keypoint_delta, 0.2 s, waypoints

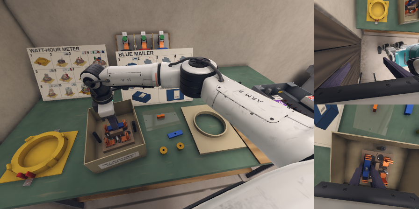R -192 446 321, 0 100 1, 35 1 -94, 31. L -499 74 -192, 0 100 0, 94 0 34, 128. Base. Head -20 44. Camera 487, 0 69 72, 100 0 0

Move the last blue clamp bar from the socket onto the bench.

R500500501511501469489500527 B500500500
